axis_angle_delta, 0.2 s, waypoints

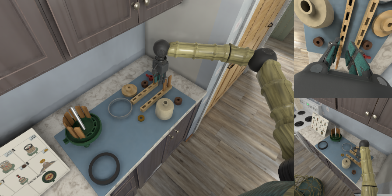R 778 -411 179, -1 -1 -100, 100 -8 -1, 26. Base. Camera 336 187 923, 42 -46 -78, -74 -68 0

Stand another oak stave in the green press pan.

position: -0.4 -4.3 -0.4; rotation: 0.03 -0.03 1.00 2.3
base: 0.0 0.0 0.0
